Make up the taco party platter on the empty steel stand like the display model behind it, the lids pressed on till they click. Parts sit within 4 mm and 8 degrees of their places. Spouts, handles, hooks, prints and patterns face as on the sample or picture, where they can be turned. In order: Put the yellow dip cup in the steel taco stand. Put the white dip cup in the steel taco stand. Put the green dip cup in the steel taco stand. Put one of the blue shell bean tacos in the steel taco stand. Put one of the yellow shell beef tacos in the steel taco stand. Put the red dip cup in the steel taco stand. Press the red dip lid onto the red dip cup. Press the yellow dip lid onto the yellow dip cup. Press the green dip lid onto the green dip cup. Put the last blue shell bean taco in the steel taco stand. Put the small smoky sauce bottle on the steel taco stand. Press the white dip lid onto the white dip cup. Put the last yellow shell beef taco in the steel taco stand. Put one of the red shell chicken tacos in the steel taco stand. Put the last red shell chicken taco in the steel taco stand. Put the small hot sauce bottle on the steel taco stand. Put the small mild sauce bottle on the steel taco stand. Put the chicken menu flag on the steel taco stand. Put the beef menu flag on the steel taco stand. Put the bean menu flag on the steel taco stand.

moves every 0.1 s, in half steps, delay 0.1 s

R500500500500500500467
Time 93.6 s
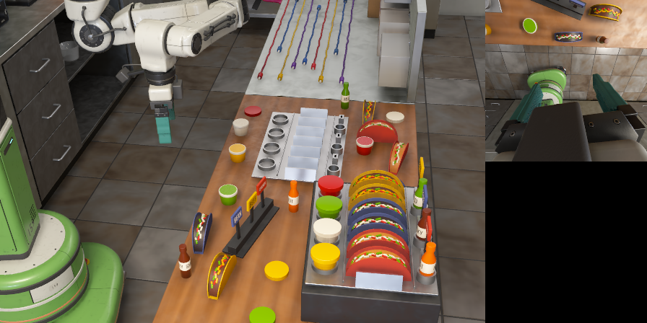C535 R443697560500600500503500400094e480651633

R502504507
R507510517
R517524538
R527538558
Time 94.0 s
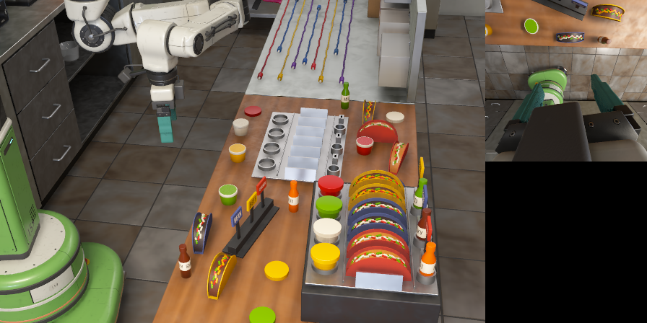C535 R445700564500600500503500400079e481653637

R535552578
R540562592e502540611
R543566602
R543566602
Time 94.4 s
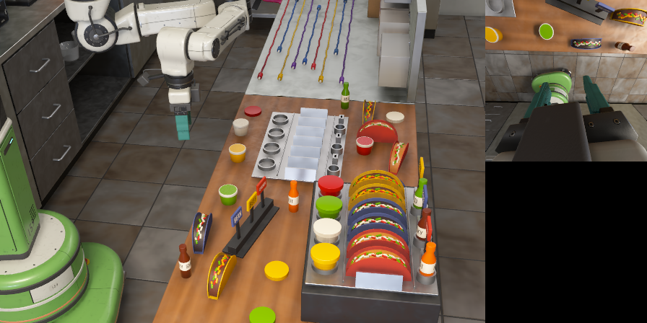C535 R454713583500600500503500400061e481662660

R544566600
R544568600e462544622
R545568602e451536616
R543568602e444532614
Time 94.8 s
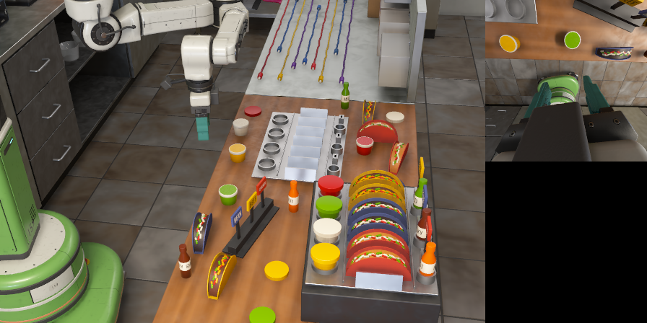C535 R463727604500600500503500400061e473672687

R544568600
R544568598
R543570597
R541574597e431526571
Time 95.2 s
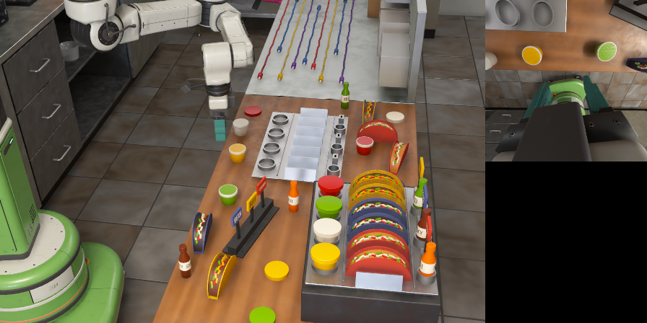C535 R471741623500600500503500400061e463678703

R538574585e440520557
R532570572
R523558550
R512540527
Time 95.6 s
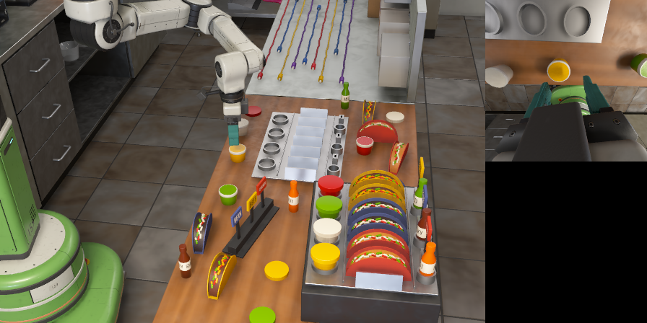C535 R479758641500600500503500400061e448685717

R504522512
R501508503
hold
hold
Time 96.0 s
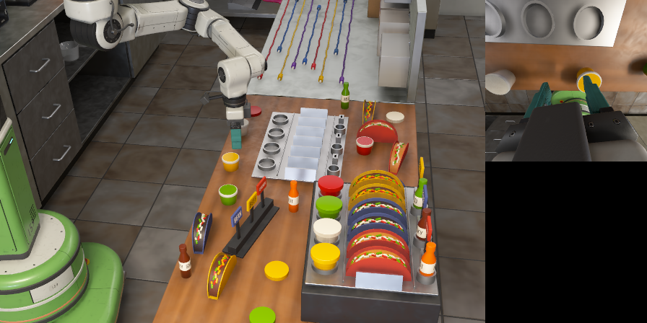C535 R480761643500600500503500400061e447687717

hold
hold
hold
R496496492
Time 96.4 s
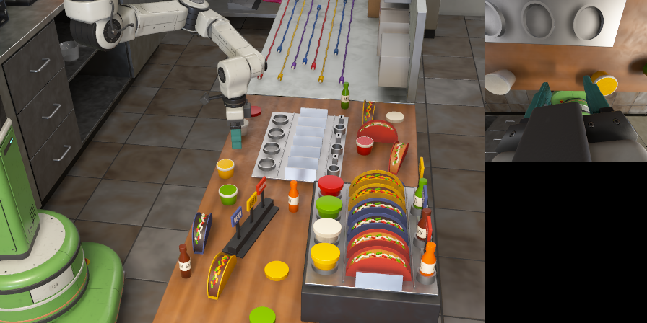C535 R480761643500600500503500400061e447687717

R490494480
R483494458
R474498440
R471502431e543512456
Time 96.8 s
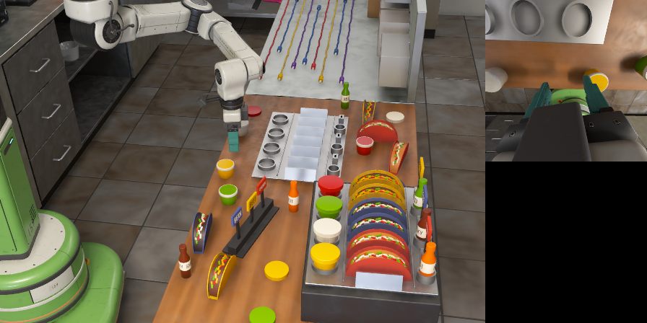C535 R476760635500600500503500400061e451689713

R472504433
R479506450
R487508470
hold
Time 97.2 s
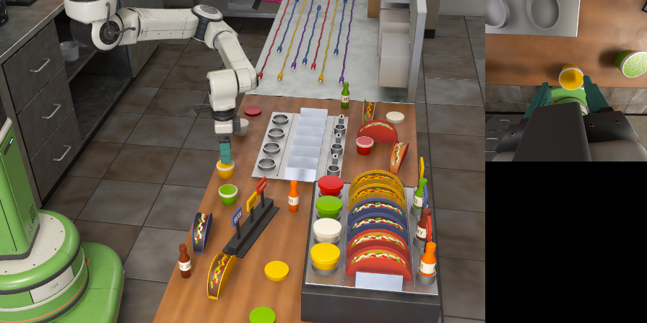C535 R472761624500600500503500400061e458691705

hold
R500500500
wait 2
R499506497
R499516496
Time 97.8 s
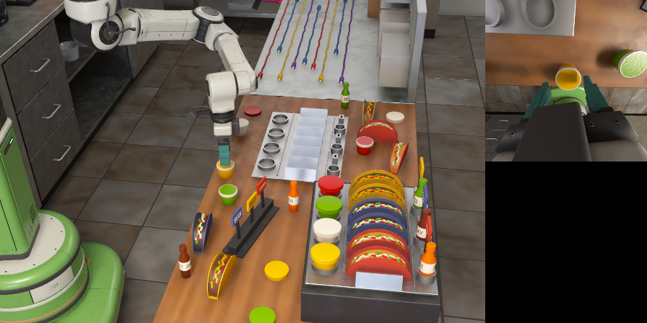C535 R472762624500600500503500400061e458692704

R499528496
R497536497
R497532497
R499522497
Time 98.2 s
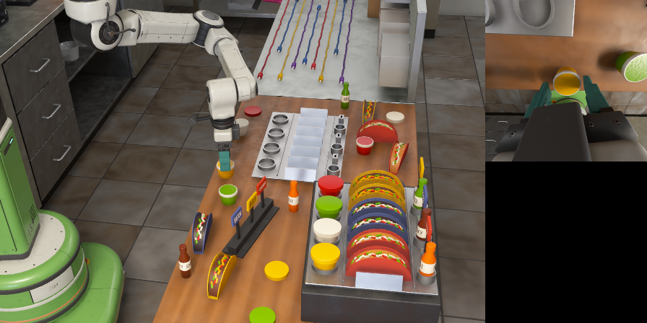C535 R471768623500600500503500400061e457696703

R500510500
hold
R500500500
hold
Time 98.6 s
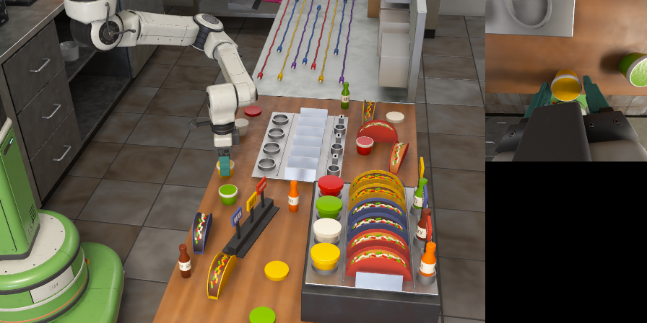C535 R472770623500600500503500400061e457697703

R500500500500500500493
hold
hold
hold
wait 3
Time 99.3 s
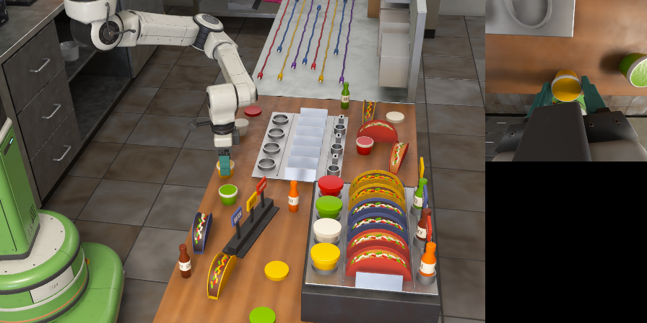C535 R472770623500600500503500400054e457697703

hold
hold
hold
R500498500500500500497
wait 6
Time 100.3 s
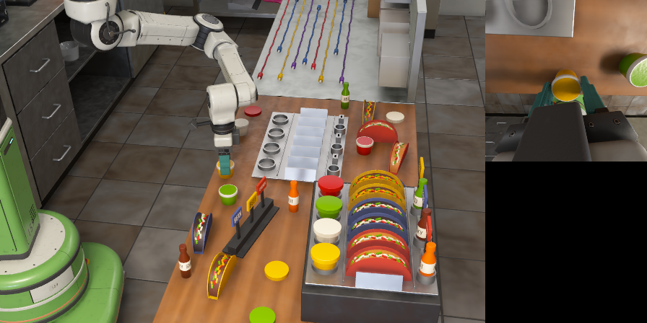C535 R472770623500600500503500400052e457697703

R500486500
R504470501e508476503
R523454506
R549450511
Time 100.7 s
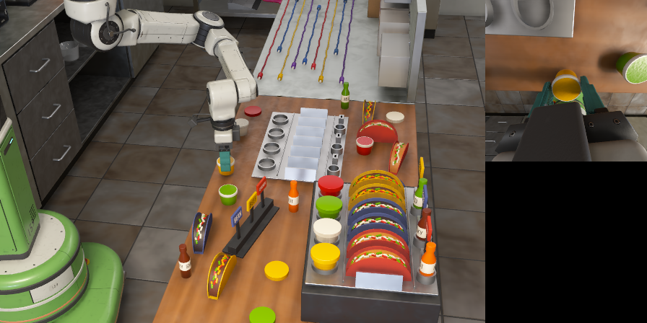C535 R472766623500600500503500400051e458695703

R585460519
R609476523
R608494525e515484488
R588508520e513492486
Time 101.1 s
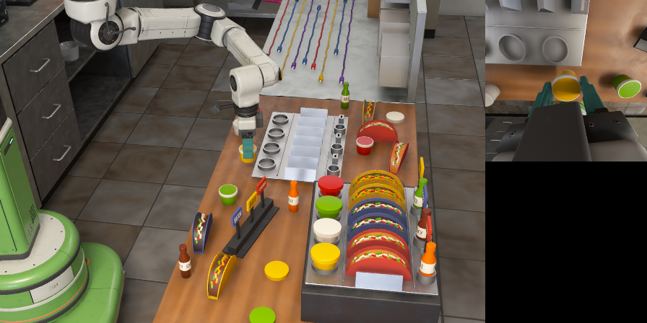C535 R494759628499600500503500400051e461688702

R557520513
R526524505
R506516502
hold
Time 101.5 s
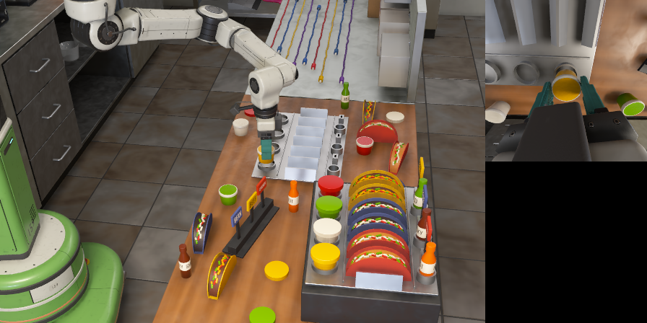C535 R502763629499600500503500400051e462689700

R500500500
hold
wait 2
R500502500
R500508500
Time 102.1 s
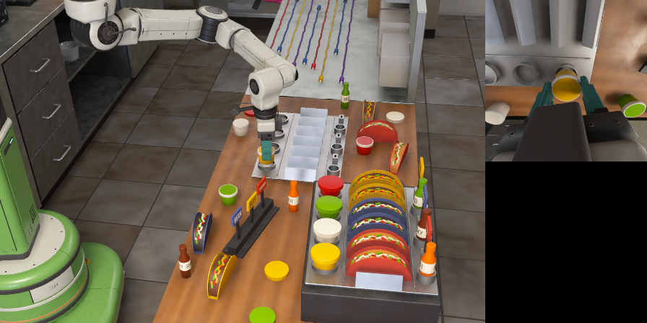C535 R502763630500600500503500400051e462690700

R500510500
R500510500
R500510500
R498510499
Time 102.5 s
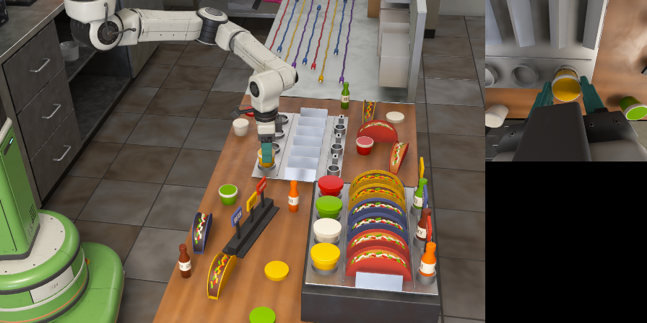C535 R502766630500600500503500400051e462691700

R498510499
R500510500
R500506500
hold
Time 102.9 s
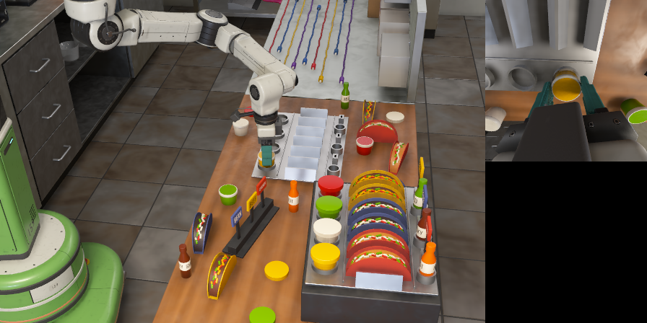C535 R502768629500600500503500400051e461692700

hold
R500500500500500500510
hold
hold
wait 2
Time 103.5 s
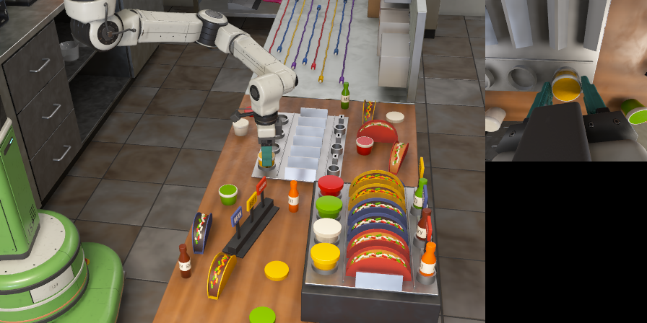C535 R502768629500600500503500400059e461692700

hold
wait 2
R500484500
R499468502
R495456509e499470515
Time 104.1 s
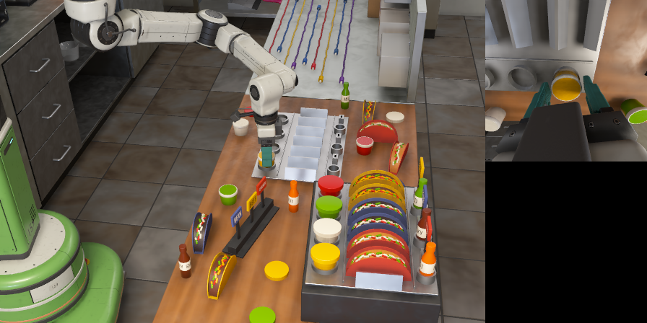C535 R502767629500600500503500400061e461692700

R490450524
R478454556
R465466588
R458480610e419478586
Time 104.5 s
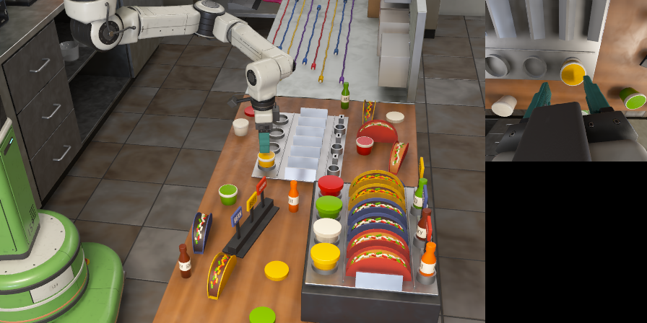C535 R499756638500600500503500400061e454685711

R454490620e407478586
R453498623e399482579
R452504621e396488568
R458516608e403494555
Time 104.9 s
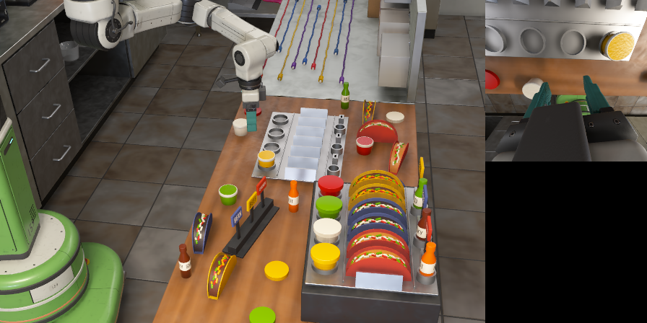C535 R489755664500600500503500400061e433681728

R465524589
R478530558
R490528528
R497516509
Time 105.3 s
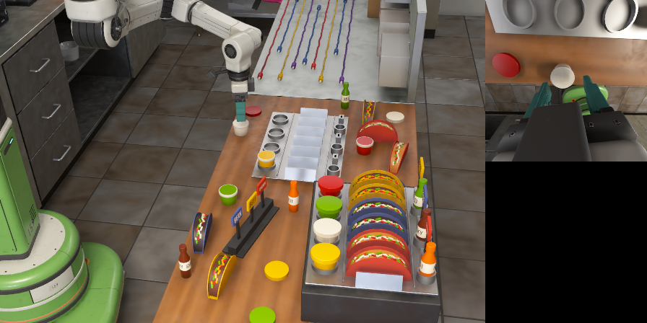C535 R483759679500600500503500400061e422682733

hold
hold
R501500498
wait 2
R500506500
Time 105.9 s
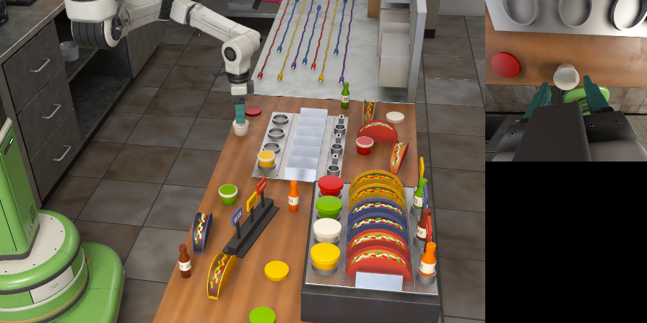C535 R482761681500600500503500400061e421683733

R498516499
R498530499
R500538500
R500532500
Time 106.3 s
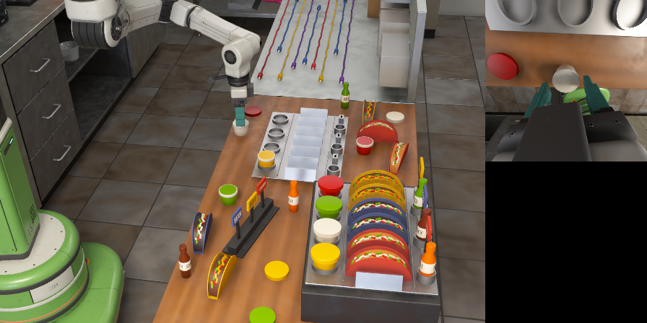C535 R482766681500600500503500400061e421687732

R500522500
hold
R500502500
hold
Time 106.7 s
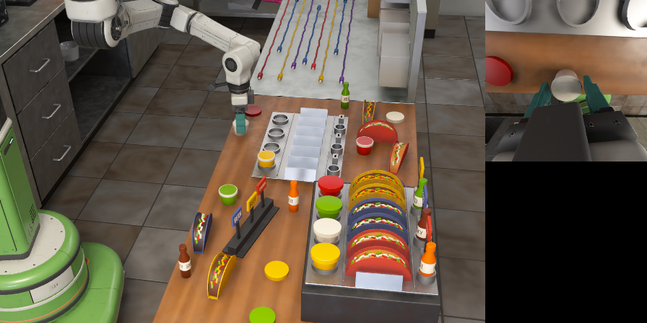C535 R482770681500600500503500400061e421689731

hold
R500500500500500500493
hold
hold
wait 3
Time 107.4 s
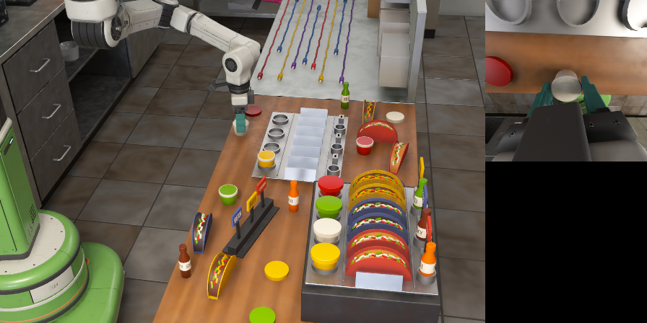C535 R482770681500600500503500400054e421689731

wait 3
R500498500500500500497
hold
hold
R498500499
hold
hold
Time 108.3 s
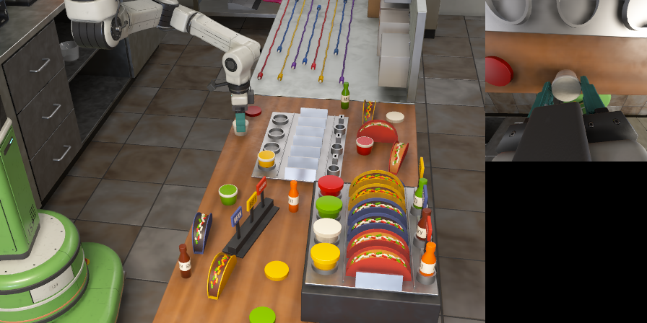C535 R482770681500600500503500400052e421689731

R500500500
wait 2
R500488500
R503476497e506484502
R515464482e522478497
R530460464e543480487
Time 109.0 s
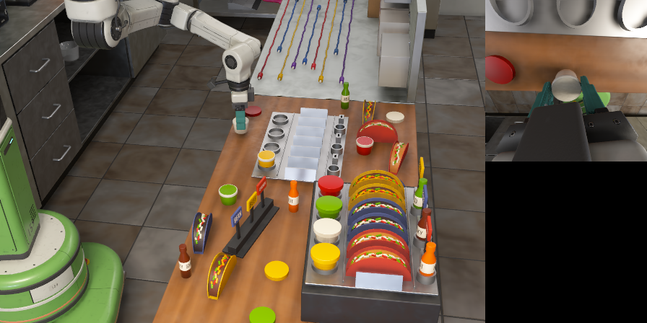C535 R483767680500600500503500400052e421687732

R549464439e569488471
R563470422e590492455
R569478412
R571486412
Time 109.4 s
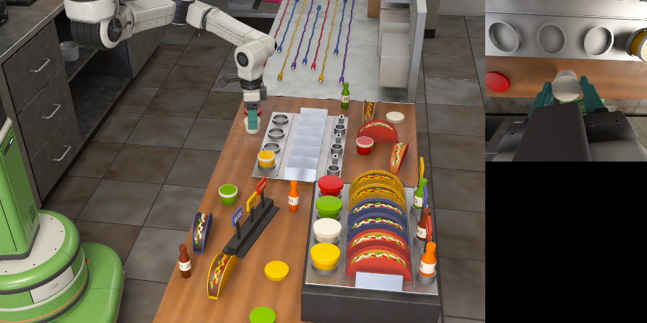C535 R494760666500600500503500400052e435684726

R560500425
R545512444
R526520467
R512520485
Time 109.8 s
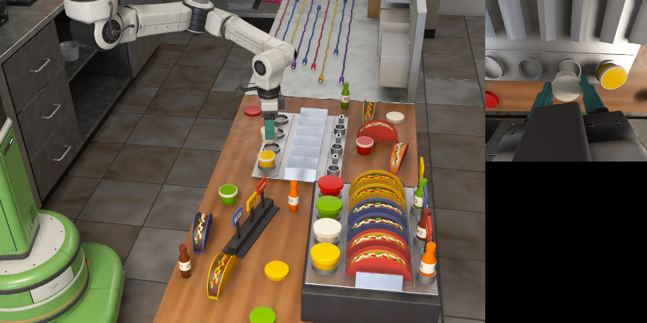C535 R506761651499600500503500400052e452688712

R503512497
R500504500
hold
hold
hold
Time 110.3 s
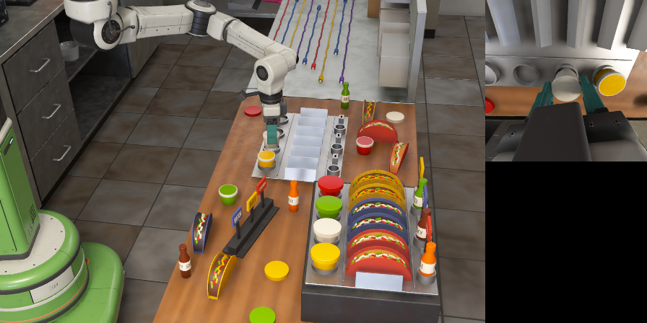C535 R506763651500600500503500400052e452689711

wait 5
R500504500
R500506500501500498500
R500508500
R500508500e500500500
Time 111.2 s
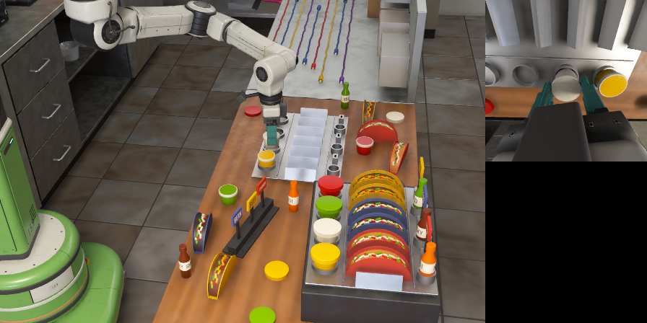C535 R506764651501600500503500400052e452689711

R499508502e500498500
R500508500
R500508500
R498508499
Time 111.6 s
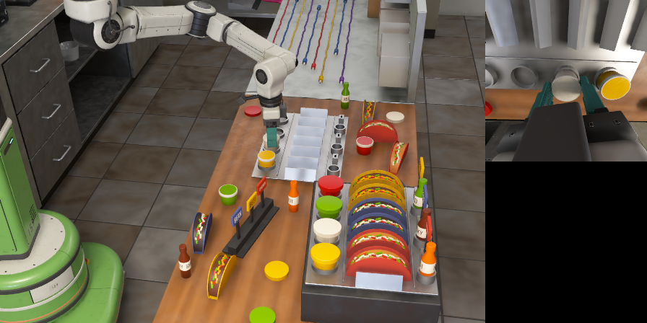C535 R506766651501600500503500400052e452689711

R498508499
R500506500
R500502500
hold
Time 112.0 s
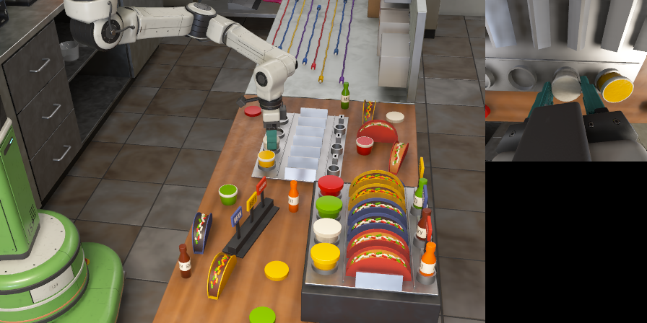C535 R506768651501600500503500400052e452691711

hold
R500500500500500500509
hold
hold
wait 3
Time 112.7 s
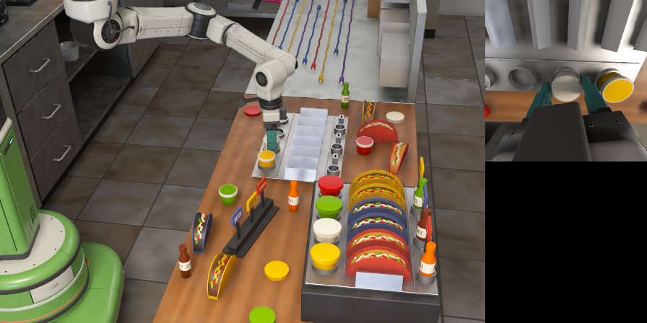C535 R506768651501600500503500400061e452691711

hold
hold
R500484500
R499470497
R496456492
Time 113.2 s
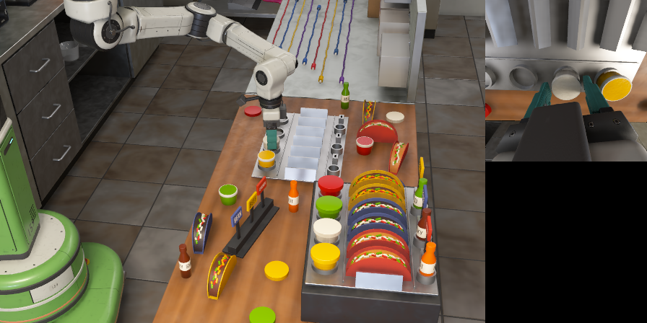C535 R506766651501600500503500400061e452690711

R489452482
R474456453e518476489
R457466422e529482476
R446478399e536498462
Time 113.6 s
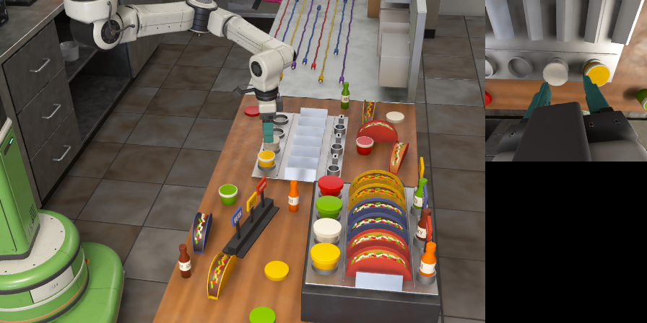C535 R501756641501600500503500400061e456685709

R441486389499500502500e544506447
R439492384e548510434
R436498385e550512424
R436502385e548514415
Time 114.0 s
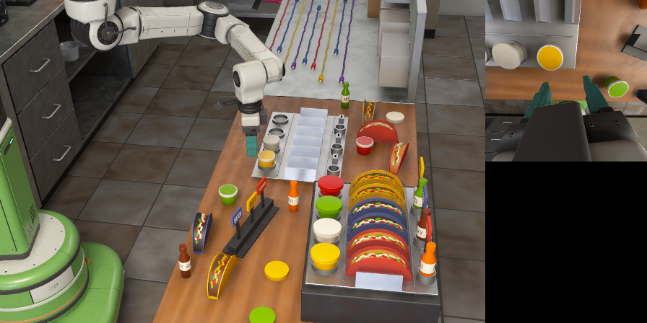C535 R488754617500600500503500400061e466687696

R437508387
R446516399
R455526415
R470528445
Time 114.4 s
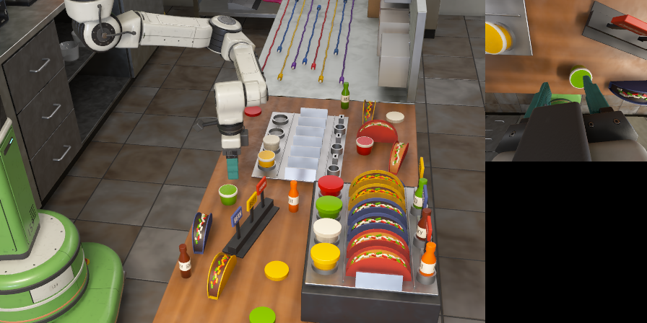C535 R477757597500600500503500400061e472690681

R484526473
R496514492
R499504497
R500500500
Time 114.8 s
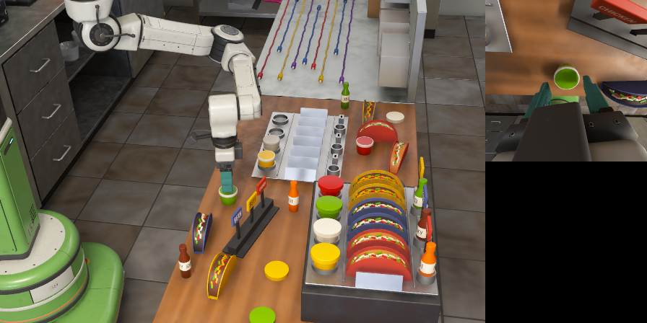C535 R474761591500600500503500400061e474695674

hold
R500500500
R500506500
R500516500e501500498
R500528500
R500536500
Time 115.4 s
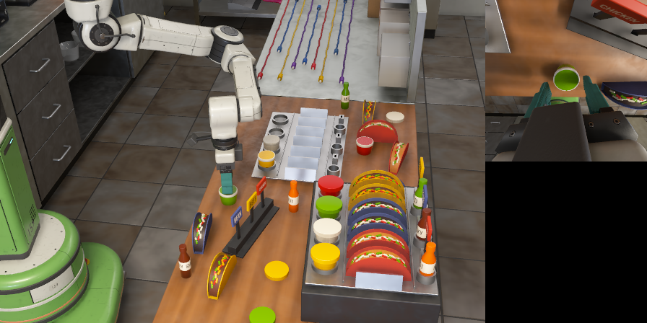C535 R474763591500600500503500400061e474695674

R498534499
R500522500
R500510500
hold
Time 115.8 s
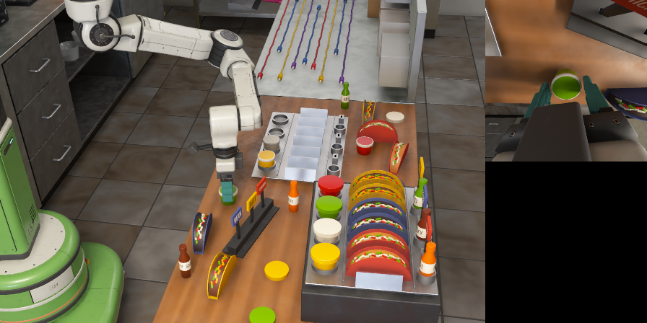C535 R474770591500600500503500400061e473698673

hold
hold
R500500500500500500493
hold
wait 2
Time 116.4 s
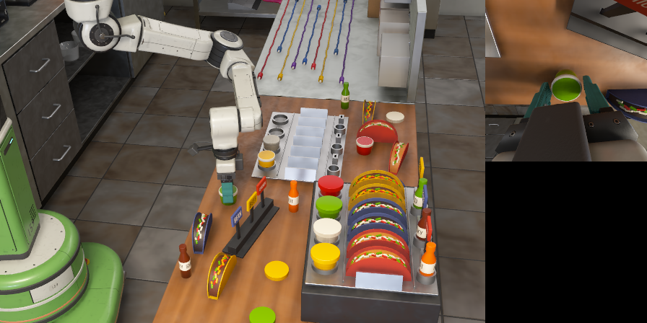C535 R474770591500600500503500400058e473699673

hold
hold
hold
hold
R500498500500500500497
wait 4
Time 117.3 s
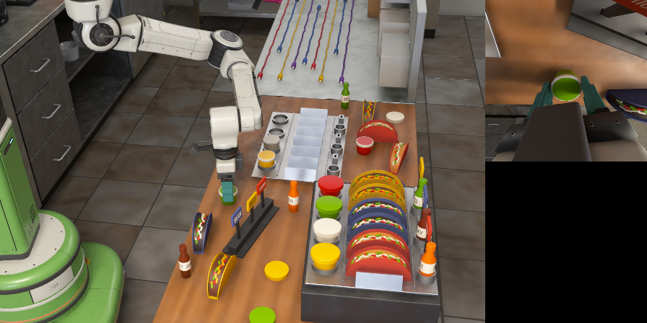C535 R474770591500600500503500400053e473699673

hold
hold
R499488502
R501472504
R509454522
